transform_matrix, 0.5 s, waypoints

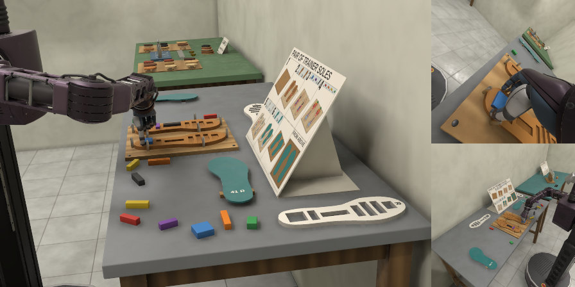R 349 143 38, 1 1 -100, -34 94 1, 30, tips 13 10 105, 13 69 105, 6 36 62, -8 33 55, -18 33 49. Base. Camera 825 -1136 502, -19 92 -34, 98 18 -5
matrix: -0.940 -0.340 0.010 0.349 -0.340 0.940 0.009 0.143 -0.012 0.005 -1.000 0.038; gripper: 0.030; thumb: 0.013 0.010 0.105; index: 0.013 0.069 0.105; middle: 0.006 0.036 0.062; ring: -0.008 0.033 0.055; little: -0.018 0.033 0.049
base: 0.000 0.000 0.000

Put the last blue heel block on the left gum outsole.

matrix: -0.981 -0.195 0.011 0.379 -0.195 0.981 0.008 0.095 -0.012 0.006 -1.000 0.083; gripper: 0.032; thumb: 0.013 0.008 0.105; index: 0.013 0.071 0.105; middle: 0.006 0.036 0.061; little: -0.018 0.033 0.050
